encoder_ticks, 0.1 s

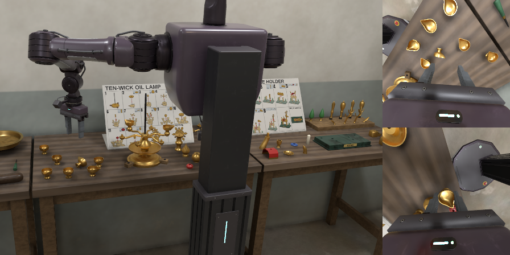R joints 80 30 -125 117 -56 -25 97, 288 -112 829, 0 1 -100, -96 27 0, 36. L joints 92 73 -112 97 -69 -2 62, 430 414 922, 0 0 -100, 78 63 0, 57. Torso joints 813. Base. Camera -1132 511 1536, 87 -34 -35, -34 -94 6
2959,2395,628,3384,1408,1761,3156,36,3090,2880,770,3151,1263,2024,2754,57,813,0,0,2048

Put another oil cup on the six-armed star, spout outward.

3013,2340,642,3409,1367,1807,3102,28,3091,2881,770,3151,1261,2025,2754,57,812,0,0,2048
